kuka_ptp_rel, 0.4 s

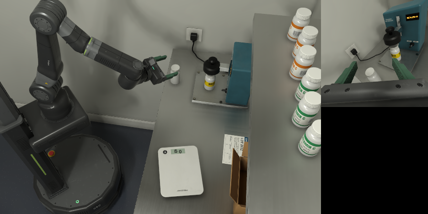R joints 46 26 92 90 47 86, 552 -280 214, 95 7 -32, -2 -96 -28, 84. Torso joints 469. Camera -26 -1118 1278, 32 51 -80, 83 -56 -3

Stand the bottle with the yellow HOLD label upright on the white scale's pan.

PTP_REL {A1 -4.13, A2 11.03, A3 -7.32, A4 5.56, A5 -10.71, A6 -11.70}
GRIP(81.0)
